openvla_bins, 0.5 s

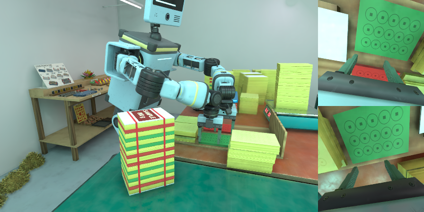R 240 164 957, 1 97 25, 94 8 -34, 76. L 347 129 1075, 2 96 29, -94 -9 34, 75. Base. Camera 464, -2 -96 -27

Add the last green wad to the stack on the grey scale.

132 136 142 128 128 128 176 124 142 121 127 126 126 174 128 128 128
